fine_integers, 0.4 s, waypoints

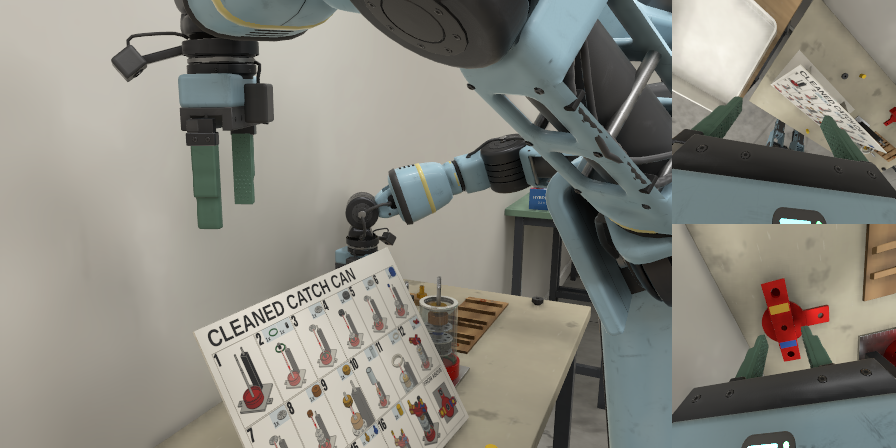R 582 -288 65, 0 0 -100, -100 5 0, 47. L 402 356 411, 0 0 -100, 40 -92 0, 110. Base. Camera 27 809 515, 48 -85 -21, -87 -49 -2
58151,-28792,6498,21587,-22789,-30,4728,40196,35632,41052,-30757,-6349,-42,11000,0,0,0

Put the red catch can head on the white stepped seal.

58165,-28808,4163,21597,-22785,-22,4728,40187,35626,41070,-30757,-6349,-44,11000,1,-3,0
